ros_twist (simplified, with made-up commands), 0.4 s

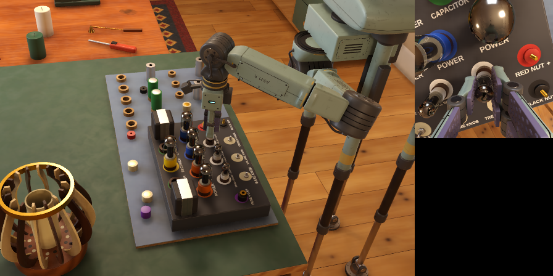R 571 145 111, 0 0 -100, -38 -93 0, 18. Base. Camera 881 1125 952, -22 -73 -65, -97 24 6

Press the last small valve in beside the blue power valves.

twist: {linear: {x: 0.000, y: 0.001, z: -0.020}, angular: {x: 0.00, y: 0.00, z: 0.00}}
gripper: {position: 0.000}
cmd_vel: {linear: {x: 0.000, y: 0.000}, angular: {z: 0.000}}
